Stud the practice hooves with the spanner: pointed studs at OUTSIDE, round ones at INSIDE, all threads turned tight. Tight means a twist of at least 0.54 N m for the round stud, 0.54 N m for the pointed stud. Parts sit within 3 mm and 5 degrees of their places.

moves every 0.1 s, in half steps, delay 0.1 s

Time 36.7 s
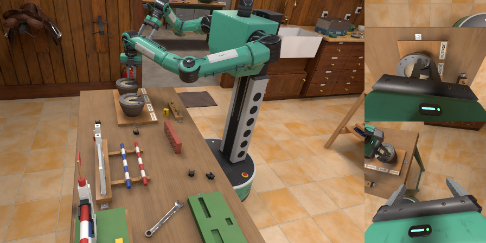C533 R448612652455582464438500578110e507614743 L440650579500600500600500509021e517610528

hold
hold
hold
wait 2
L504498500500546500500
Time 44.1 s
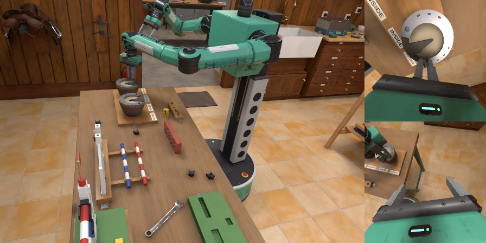C533 R447612652455582464438500578110e507614743 L440650579501600500410501543012e515598524

L506498499500548500500
L506498499500538500500
L506498499500522500500
hold
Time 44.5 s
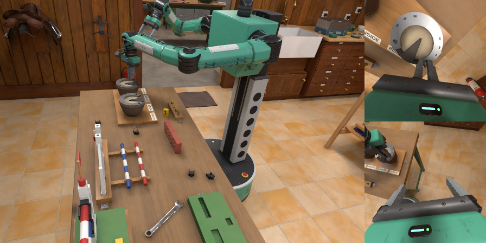C533 R447612652455582464438500578110e507614743 L440650579500600500435500576012e515597524

hold
L504498498500500500500
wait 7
L504498498500500500514
hold
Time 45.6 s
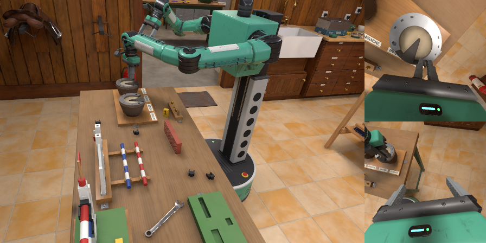C533 R447612652455582464438500578110e507614743 L440650579500600500436500577018e515598524

hold
hold
hold
L506484499500498500500
L515462496500496500500
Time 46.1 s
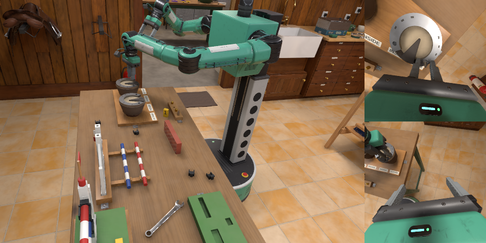C533 R447612652455582464438500578110e507614743 L440650579500600500436500577026e515597523

L538448484500490500500
L572446470500482500500
L595462458500474500500
L606484453500470500500e542510408
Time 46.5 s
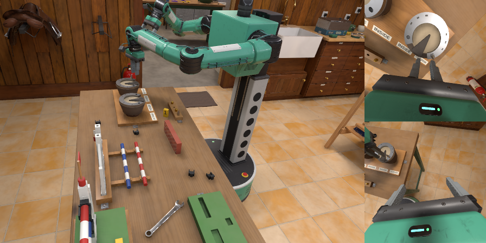C533 R447612652455582464438500578110e507614743 L451640575500600500429500570026e520595509

L610502452500468498500e550516409
L610512452500468498500
L608524454500468498500
L606534455500468498500
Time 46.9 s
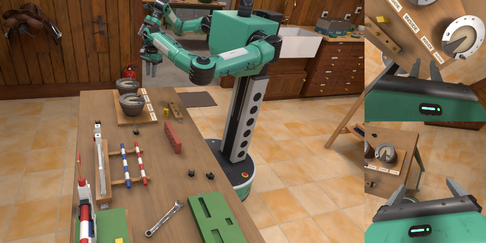C533 R448612652455582464438500578110e507614743 L474641564500600500414500551026e532600489

L601544457500468498500
L597556458500470498500
L580560467500476498500
L553554478500482500500
